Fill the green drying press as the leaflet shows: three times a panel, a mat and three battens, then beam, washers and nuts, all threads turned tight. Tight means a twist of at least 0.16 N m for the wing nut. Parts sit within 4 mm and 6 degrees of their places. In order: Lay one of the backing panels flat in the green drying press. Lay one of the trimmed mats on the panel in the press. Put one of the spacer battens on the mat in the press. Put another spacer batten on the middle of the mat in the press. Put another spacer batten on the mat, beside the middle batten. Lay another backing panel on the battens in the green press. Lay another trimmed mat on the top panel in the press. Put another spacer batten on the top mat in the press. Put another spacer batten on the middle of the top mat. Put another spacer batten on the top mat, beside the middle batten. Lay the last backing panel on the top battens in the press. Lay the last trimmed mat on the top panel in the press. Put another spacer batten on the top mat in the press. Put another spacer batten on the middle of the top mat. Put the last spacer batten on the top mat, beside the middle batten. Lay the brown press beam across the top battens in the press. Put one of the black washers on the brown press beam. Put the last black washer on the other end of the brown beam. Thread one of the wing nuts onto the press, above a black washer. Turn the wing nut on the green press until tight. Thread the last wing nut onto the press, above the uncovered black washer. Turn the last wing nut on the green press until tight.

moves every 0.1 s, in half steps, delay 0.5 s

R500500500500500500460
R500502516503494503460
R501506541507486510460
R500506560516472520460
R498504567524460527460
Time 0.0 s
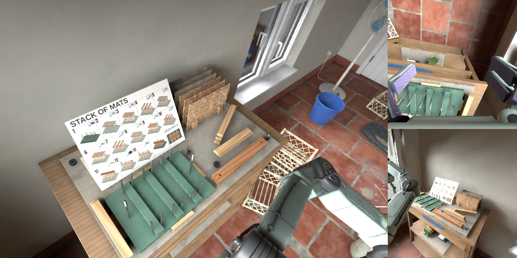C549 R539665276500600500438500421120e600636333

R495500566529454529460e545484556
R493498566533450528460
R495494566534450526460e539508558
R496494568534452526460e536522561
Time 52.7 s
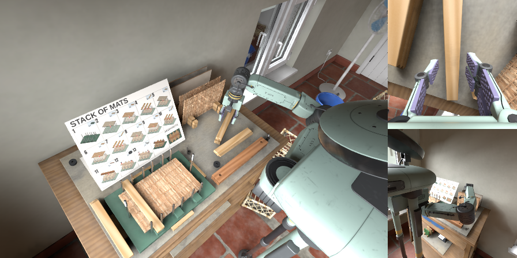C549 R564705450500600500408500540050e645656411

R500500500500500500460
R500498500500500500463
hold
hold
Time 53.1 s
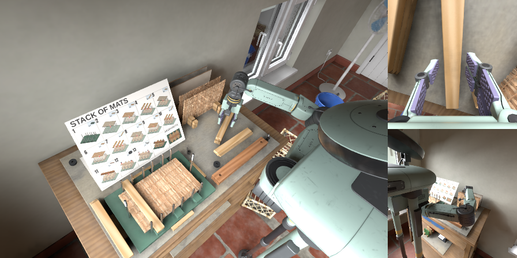C549 R564710450500600500408500540041e646658411

R500500500
R500496500
R500474500
R496448495500498500500
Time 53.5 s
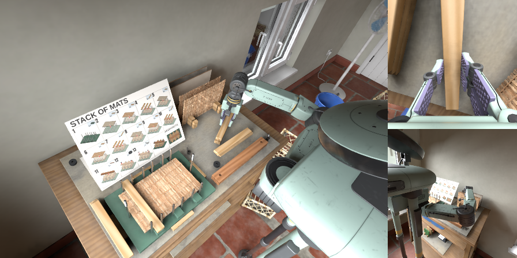C549 R564710450500600500408500540029e646658411

R482436474498494499500
R466438453497490497500
R449440429495484497500
R439444415493480498500
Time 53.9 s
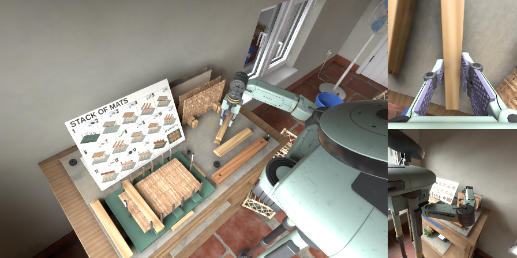C549 R564706450500600500408500540029e645657411

R436444410492476500500
R436440410492472500500
R436438410492470500500
R436440410492468500500e436462518
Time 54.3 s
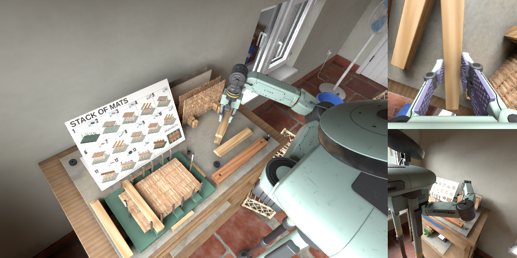C549 R558694441501600498405502533029e641649412

R436444410492466500500e430462515
R431448409492464500500e419464516
R427456408492464500500e411468516
R426466406494464502500e404470512
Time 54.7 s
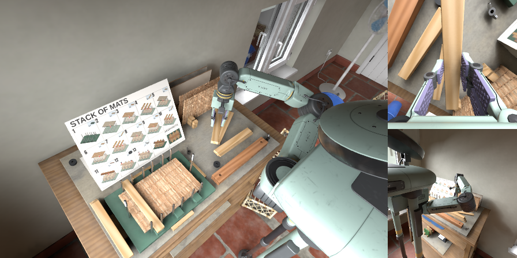C549 R544681421503600494401503513029e630642417

R424478405497462503500e395488517
R423490403499462502500e381508521
R423504401501464504500
R425514402502466506500e383510504
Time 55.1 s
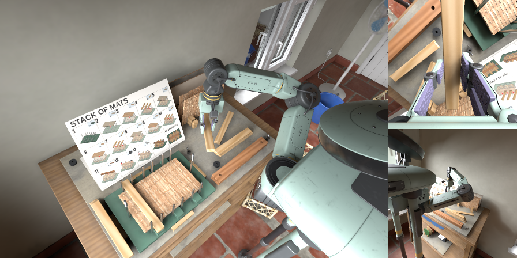C549 R527669399506599490402504483029e612634420

R428524404505466509500e379518498
R428536406507468510500e388512485
R437544416507472509500e405508479
R449546429507478509500e411530485
